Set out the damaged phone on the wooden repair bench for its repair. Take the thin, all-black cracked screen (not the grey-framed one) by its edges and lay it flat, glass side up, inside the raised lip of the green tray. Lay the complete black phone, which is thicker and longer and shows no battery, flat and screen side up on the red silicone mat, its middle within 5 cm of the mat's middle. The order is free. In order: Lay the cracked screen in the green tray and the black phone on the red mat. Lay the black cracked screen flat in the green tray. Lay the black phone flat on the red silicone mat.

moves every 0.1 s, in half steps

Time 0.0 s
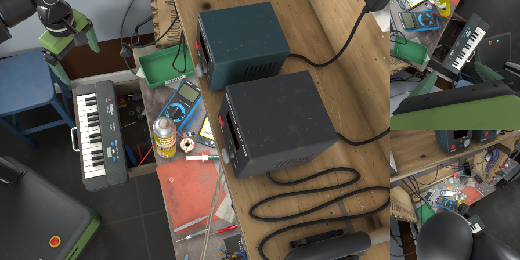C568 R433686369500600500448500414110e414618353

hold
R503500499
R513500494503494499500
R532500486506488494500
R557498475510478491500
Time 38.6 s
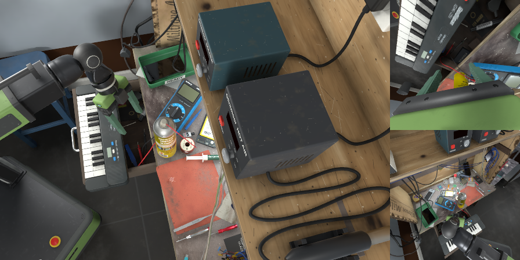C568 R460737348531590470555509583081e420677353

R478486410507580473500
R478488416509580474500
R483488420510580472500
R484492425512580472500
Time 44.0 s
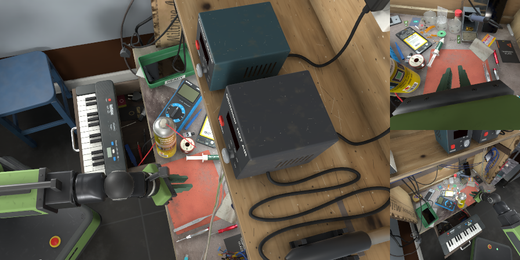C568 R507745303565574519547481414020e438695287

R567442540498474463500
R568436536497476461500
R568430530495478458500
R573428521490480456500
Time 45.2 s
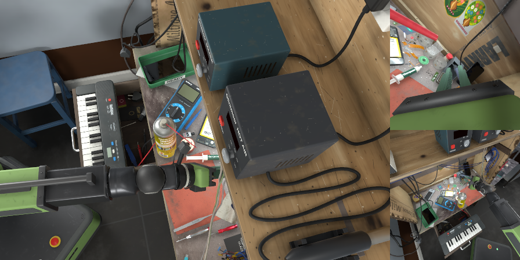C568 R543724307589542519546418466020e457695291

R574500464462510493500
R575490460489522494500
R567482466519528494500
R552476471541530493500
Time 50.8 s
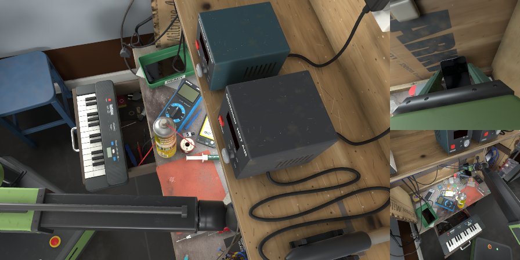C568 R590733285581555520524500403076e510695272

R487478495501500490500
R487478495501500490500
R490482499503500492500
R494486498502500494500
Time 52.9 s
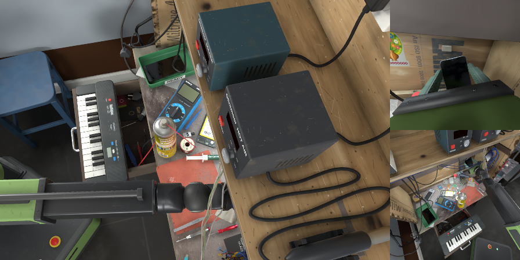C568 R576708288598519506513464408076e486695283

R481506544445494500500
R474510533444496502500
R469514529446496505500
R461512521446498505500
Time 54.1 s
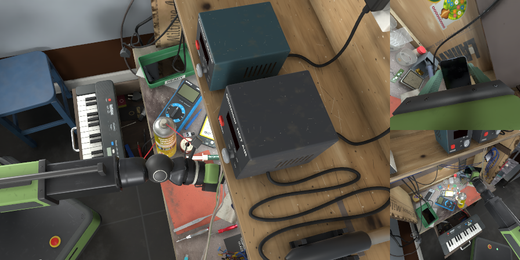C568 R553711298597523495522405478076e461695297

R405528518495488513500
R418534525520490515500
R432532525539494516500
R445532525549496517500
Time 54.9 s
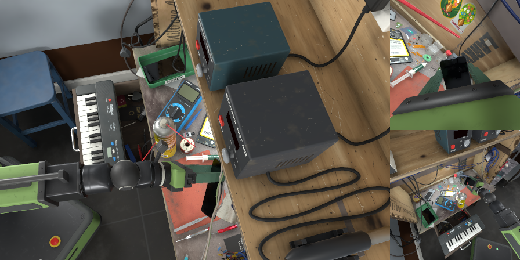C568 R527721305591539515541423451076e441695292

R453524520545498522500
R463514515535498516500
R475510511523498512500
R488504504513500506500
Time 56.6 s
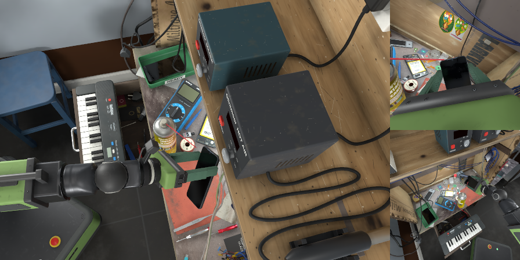C568 R519709309586543526549442434076e436680288

hold
hold
hold
R496508501501500504500
R493516496505504510500
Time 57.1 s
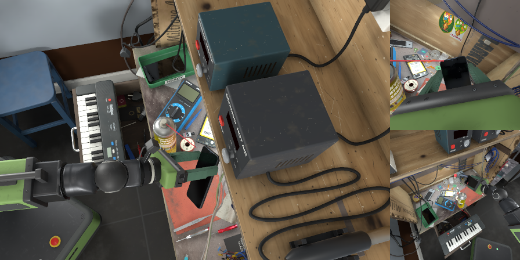C568 R519708309586544526549443434076e437679289

R483532494512508521500
R472548488517514531500
R465560484521520539500
R457566483523524544500
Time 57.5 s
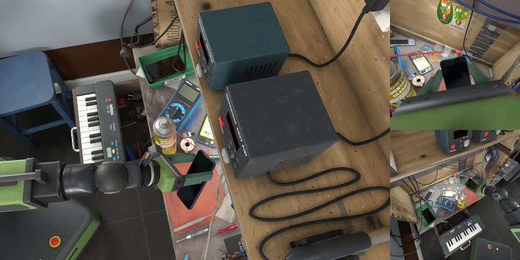C568 R515715307580555525552457426076e437679288

R454566480522528546500
R453564476519530544500
R456560474515530543500
R458558475513530542500
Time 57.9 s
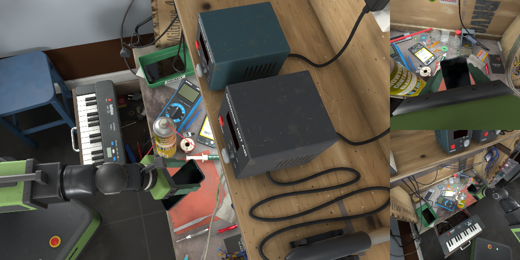C568 R507726303567571520546481413076e437679287

R459556471508530543500
R465552471505528542500
R477546480502522539500
R484544490500516538500
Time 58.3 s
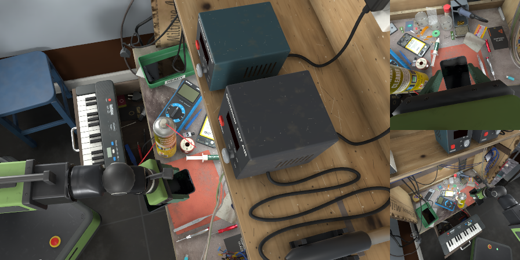C568 R501735299551585514534495406076e442678287

R498540495496510537500
R513536498494506536500
R541530504493504533500
R566524512493502532500
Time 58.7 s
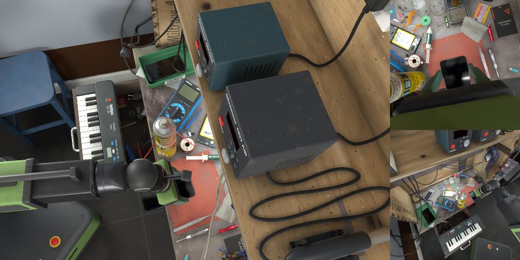C568 R503742298532594509529499404076e457678290

R582518520495500528500
R588512520495500521500
R577506516495500513500
R555502513497500508500
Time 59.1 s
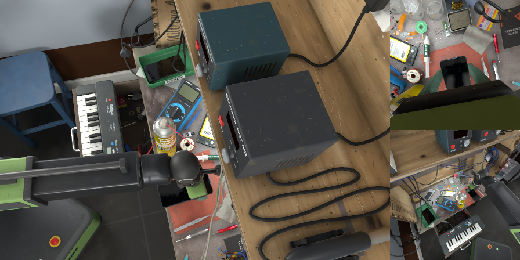C568 R517744302518598506529500404076e480678295

R531500509
hold
hold
hold
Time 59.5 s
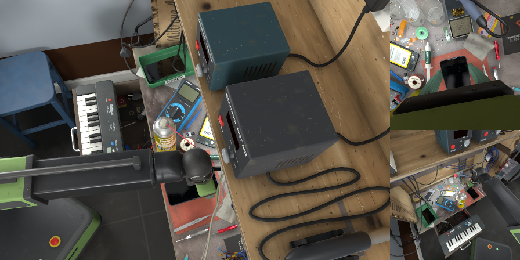C568 R521744303517598505529500404076e485678296

R501500498
R501510498e501510498
R501526498e501526498
R500544500e502542501
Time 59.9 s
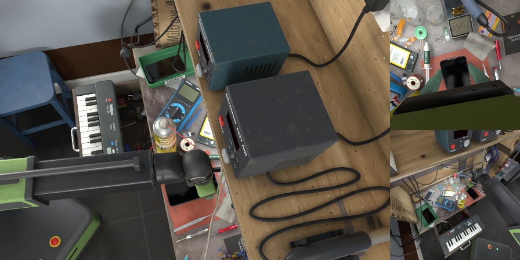C568 R521747302517598505529500404076e485680296

R500552500e500552500
R500548500e500550500
R500534500e500536500
hold
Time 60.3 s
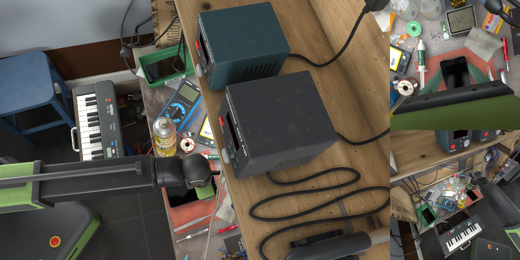C568 R521754303517598505529500404076e485688296

hold
hold
hold
R500500500500500500514
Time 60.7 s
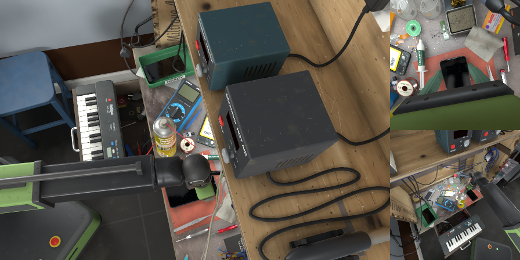C568 R521755303517598505529500404076e485689296

hold
hold
hold
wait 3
R500498500501500496500
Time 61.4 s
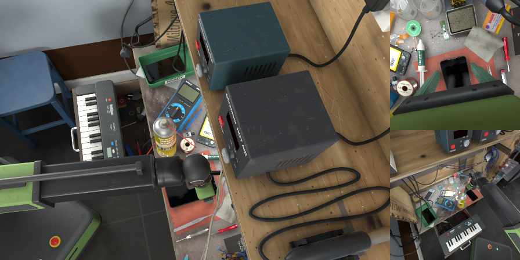C568 R521755303517598505529500404090e485689296

R498496499503502492500
R496492499505504485500
R498486495506506477500
R496480494508506471500
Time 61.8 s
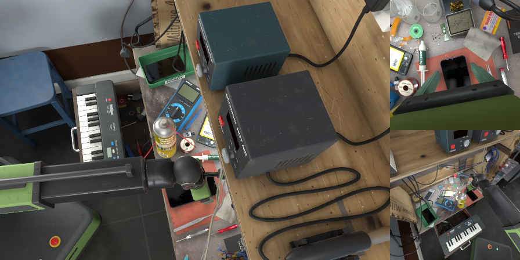C568 R521753302527596508527500404090e480689295

R495472496510506465500
R493466496510506463500
R488462492509504463500
R482458492509502463500
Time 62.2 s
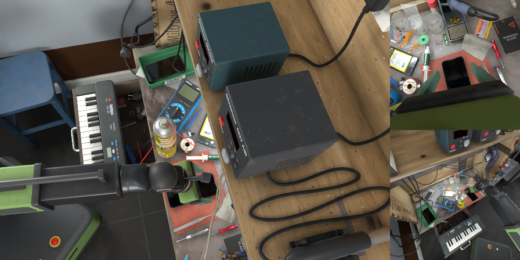C568 R519748301547588512524500403090e465689291

R468456493508500465500
R458452498510500465500
R446454496509500469500
R453462496507500475500
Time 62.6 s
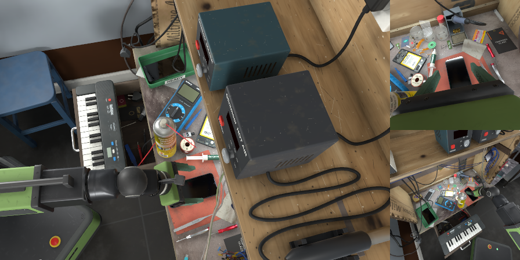C568 R512740300563576516524500403090e447689288

R466472495504500482500
R482486496
hold
hold
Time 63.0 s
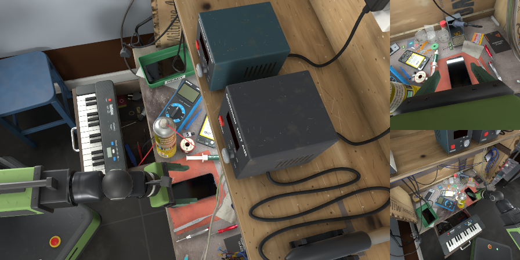C568 R509737300567572517524500403090e439689287

R500500500
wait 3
R500496500
R500482500e498484499
R500464500e498466499
R500446500e496452499
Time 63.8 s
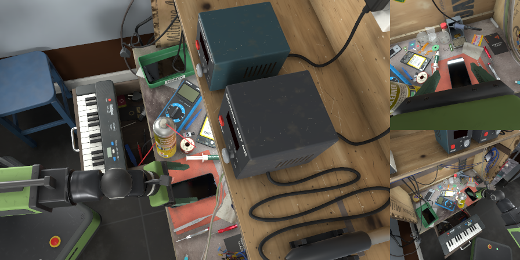C568 R509733300567572517524500403090e438686287

R500434500e494446498
R500432500e492444497
R500436500e496444499
R500446500e504444501
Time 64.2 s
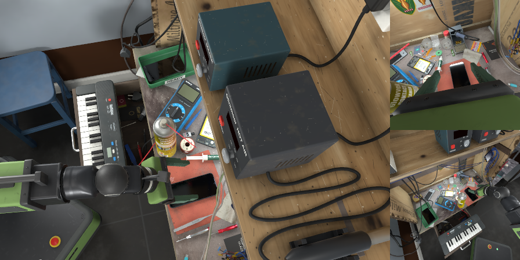C568 R508723300568571517524500403090e438676286

R500464500e506460502
Re504480501
hold
hold
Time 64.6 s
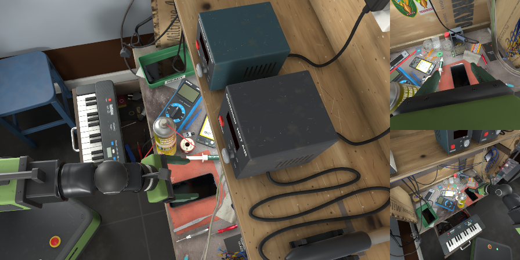C568 R508719300567572517524500403090e438671287

hold
hold
hold
hold
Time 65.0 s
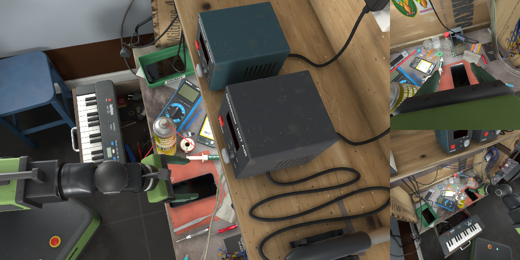C568 R508720300567572517524500403090e438671287

hold
hold
hold
hold
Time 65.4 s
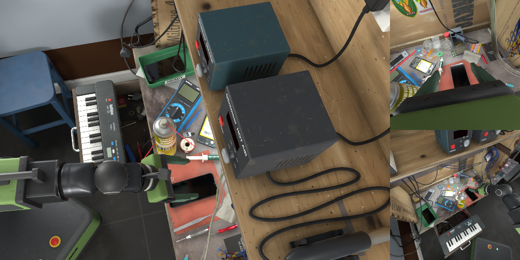C568 R508720300567572517524500403090e438671287

done
